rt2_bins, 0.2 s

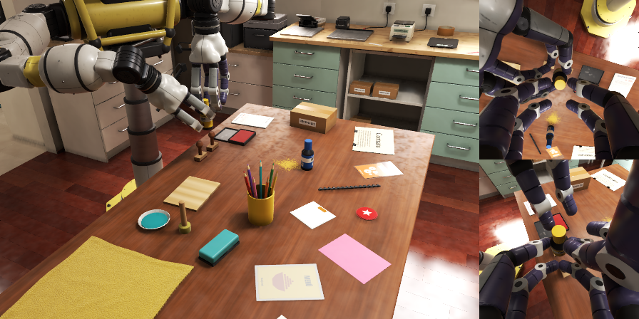R 774 13 147, -10 67 -73, 99 15 0, 34, tips 29 -29 235, 29 31 235, -29 10 229, -29 -12 229. L 791 59 213, 0 0 -100, -73 68 0, 35, tips 30 31 235, 29 -30 235, -29 -30 234, -29 30 234. Camera 1994 -514 739, -76 42 -50, 50 86 -3

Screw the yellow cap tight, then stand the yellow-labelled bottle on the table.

0 128 128 128 128 128 128 230 128 128 128 127 129 128 128 128 128 128 128 128 123 131 128 128 128 181 210 128 128 128 128 128 128 128 128 128 128 128 128
